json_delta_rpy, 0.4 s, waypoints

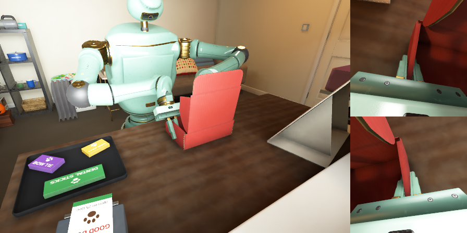R 567 -56 26, 62 -2 -79, -2 -100 0, 9. L 566 164 32, 63 -1 -77, -1 -100 0, 9. Base. Camera 1083 -344 404, -78 43 -45, 48 88 0

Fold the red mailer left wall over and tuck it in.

{"right": {"position": {"x": 1.3, "y": 0.2, "z": -9.9}, "rotation": {"roll": -0.1, "pitch": -1.2, "yaw": 1.2}, "grip": 0.00}, "left": {"position": {"x": 3.5, "y": 2.2, "z": -8.2}, "rotation": {"roll": 0.2, "pitch": -0.9, "yaw": 0.8}, "grip": 0.07}, "base": {"forward": 0.1, "left": -0.1, "turn_left": 0.0}}
